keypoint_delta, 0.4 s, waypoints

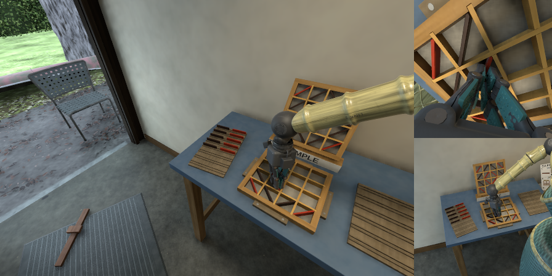R 237 570 419, 2 98 -21, 99 1 12, 5. Base. Camera 608, -3 64 77, 100 4 0

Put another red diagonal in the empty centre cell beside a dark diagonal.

R500498499485500499514500503 B500500500
